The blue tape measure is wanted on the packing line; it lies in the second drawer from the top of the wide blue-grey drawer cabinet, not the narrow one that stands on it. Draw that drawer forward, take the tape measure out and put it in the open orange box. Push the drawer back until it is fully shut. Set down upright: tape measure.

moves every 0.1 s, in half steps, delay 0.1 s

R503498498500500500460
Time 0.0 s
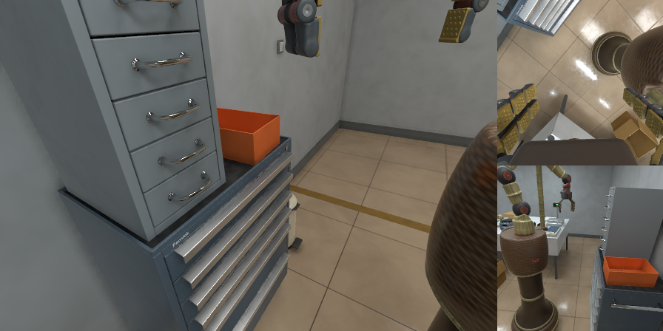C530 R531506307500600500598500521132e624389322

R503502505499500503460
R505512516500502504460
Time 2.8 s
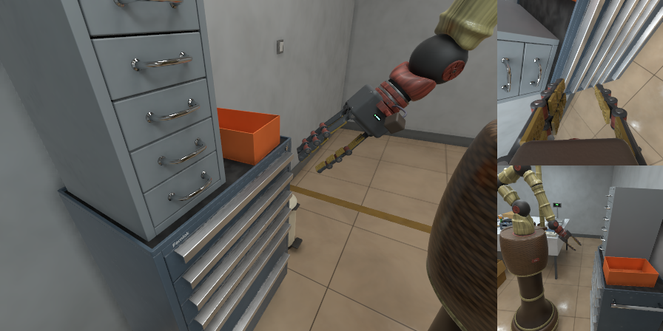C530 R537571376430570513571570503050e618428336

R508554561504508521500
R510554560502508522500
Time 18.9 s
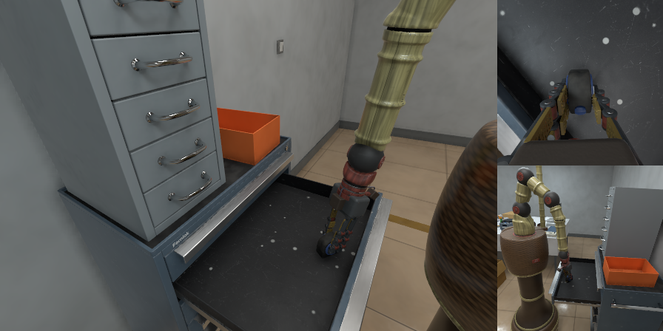C530 R556642379479597492464500593031e587472368

hold
hold
R502484499
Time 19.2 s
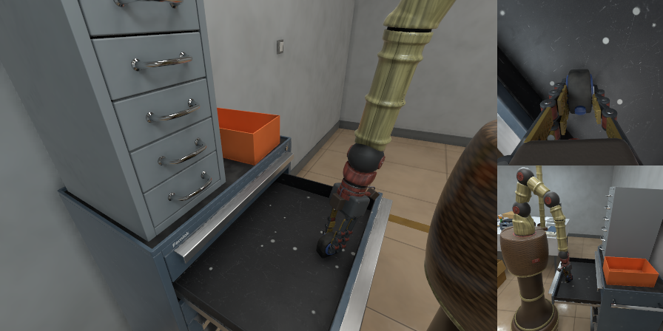C530 R556642379479597492464500593031e587472368

R502468499
R500442500
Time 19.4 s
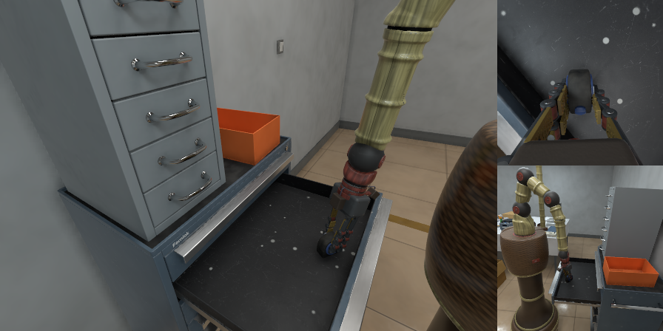C530 R556640379479597492464500593031e588470368

R500422500
R497402509
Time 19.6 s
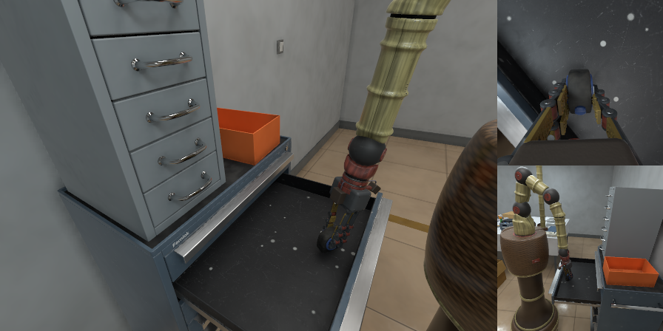C530 R556633379479597492464500593031e589463367

R491394523
R480396543
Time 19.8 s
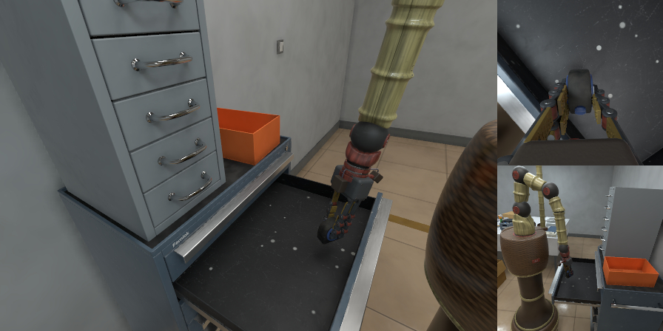C530 R555622381478597492464499593031e589453368

R473406558
R465414572
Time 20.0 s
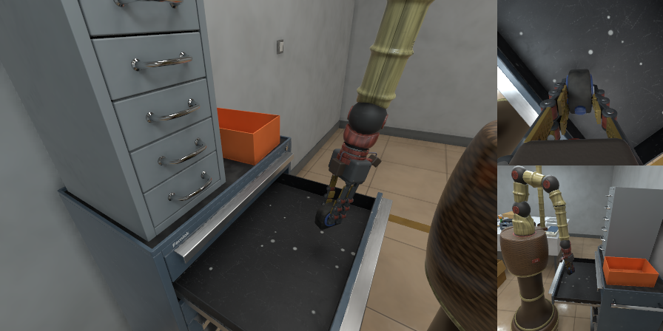C530 R552611388478597492464500593031e587445372

R465418575499500498500
R464420578
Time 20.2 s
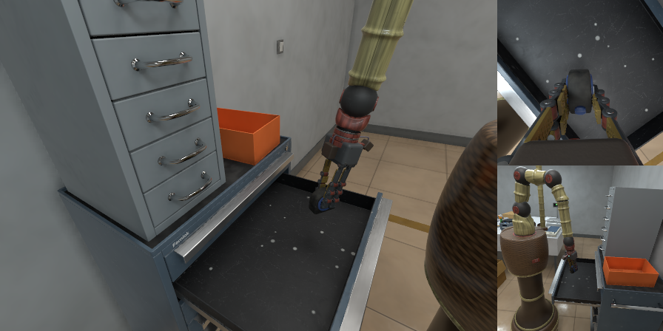C530 R549605394479597492464500593031e585437376

R465420575
R466420577
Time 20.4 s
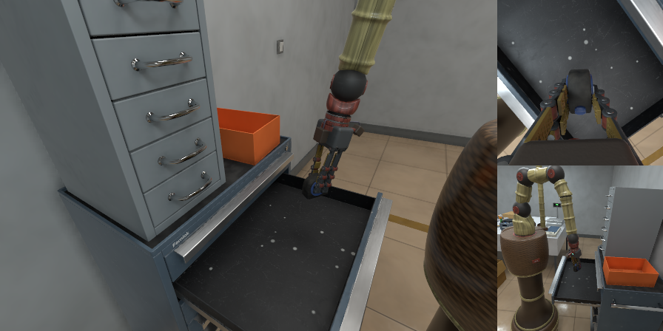C530 R545598402479597491464500593031e583431380

R467418574
R466418577
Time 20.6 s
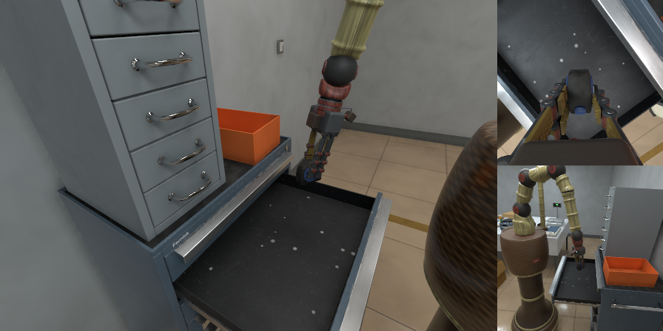C530 R541590409479597491464500593031e583426383

R466420577
R464420578
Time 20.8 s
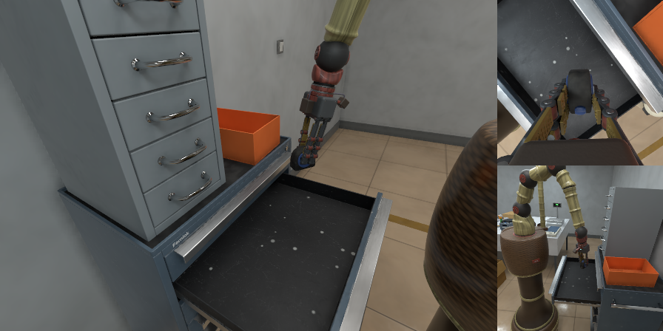C530 R537582417479597491464500593031e584422384

R465420575
R463420576502500499500
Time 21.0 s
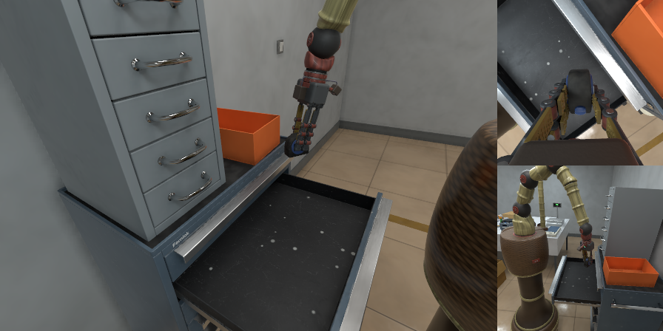C530 R533575425479597491464500593031e585420384

R460424575
R451428579
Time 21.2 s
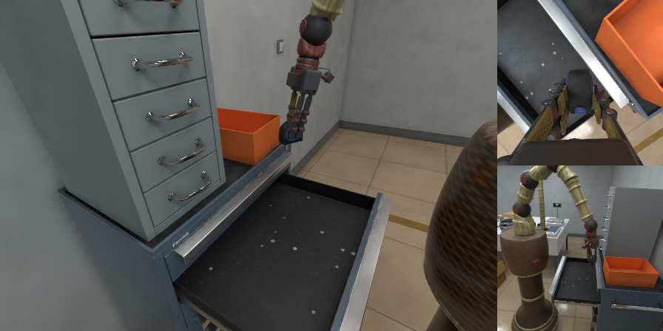C530 R528566435480598491463500593031e585418385

R444438576
R435446577
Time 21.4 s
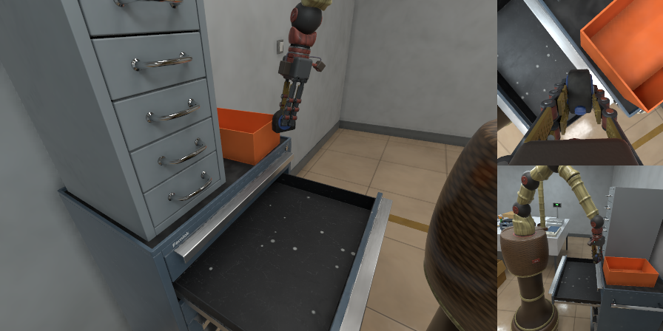C530 R523562441480598491463501593031e584419387

R430456576
R422468574
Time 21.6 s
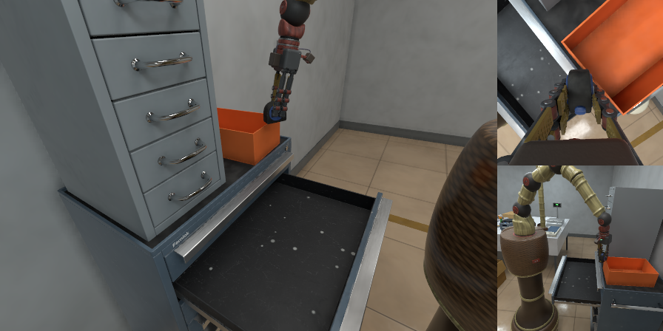C530 R514557451480598491463501593031e581423389

R420478568
R424488559
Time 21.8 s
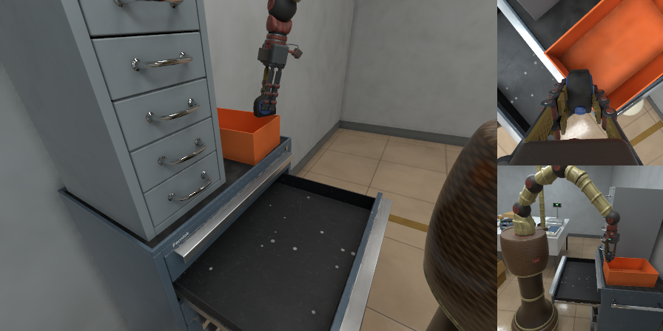C530 R508556456480598491463501593031e577428393

R434492549
R452496533
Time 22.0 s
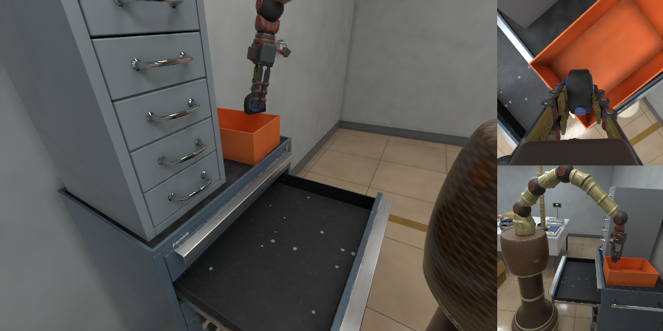C530 R500556461480598491463501593031e573434396

R470496519
R487496509
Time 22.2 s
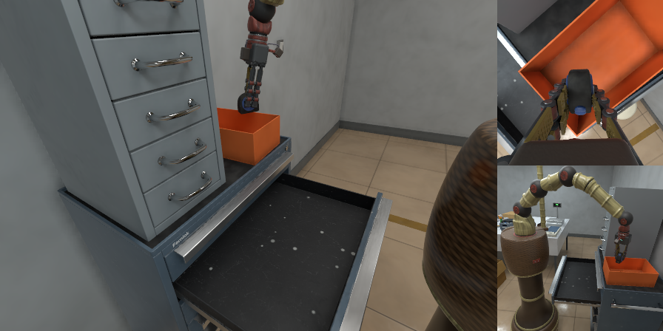C530 R496556464479597491463500593031e571437397

hold
hold
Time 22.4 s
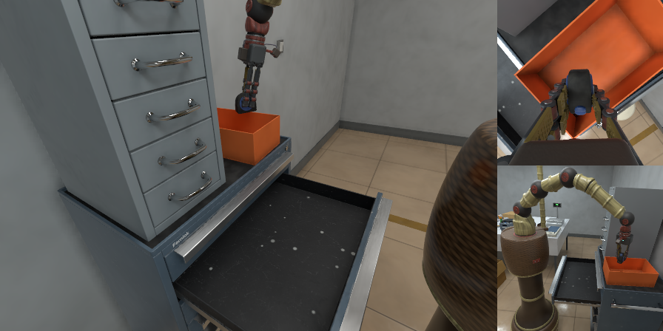C530 R496556464479597492463500593031e571438397

hold
hold
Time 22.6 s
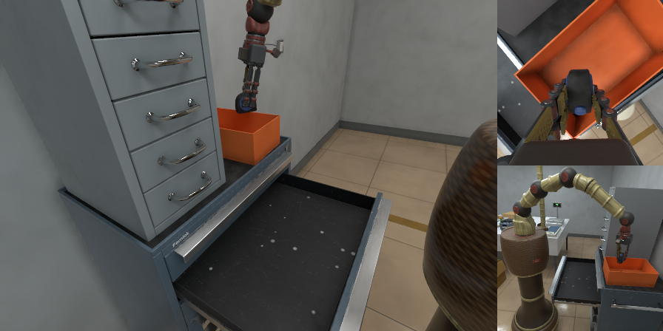C530 R496556464479597492463500593031e571438397

hold
R502508496
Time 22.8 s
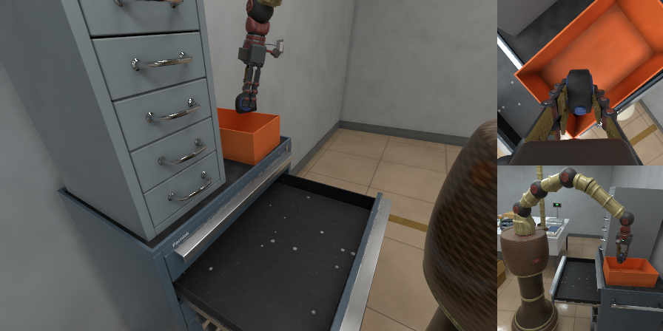C530 R496556464479597492463500593031e571438397

R503524493
R502550492
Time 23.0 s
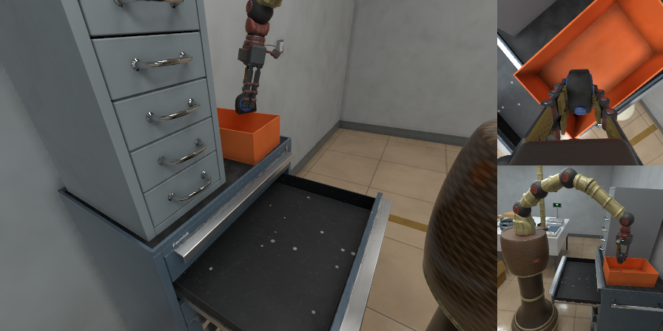C530 R496559464479597492463500593031e570439398

R500570493
R501588494
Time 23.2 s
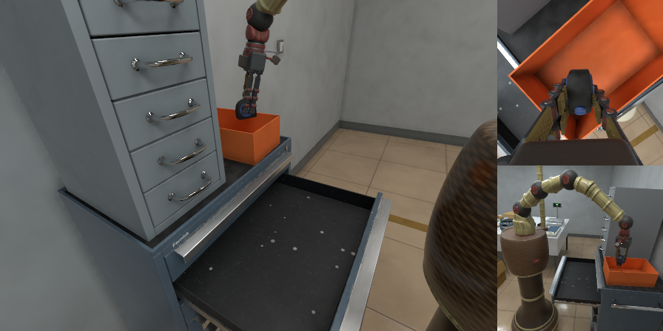C530 R496566463479597491463500593031e569443399

R502594496
R503584498
